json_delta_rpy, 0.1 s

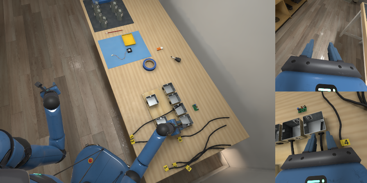R 634 -339 54, 57 -46 -68, -65 -76 -4, 34. L 378 506 162, 35 74 -57, 91 -42 0, 48. Base. Camera 278 -146 1048, 38 17 -91, 51 -86 6

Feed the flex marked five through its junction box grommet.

{"right": {"position": {"x": 0.6, "y": -0.1, "z": 4.3}}}
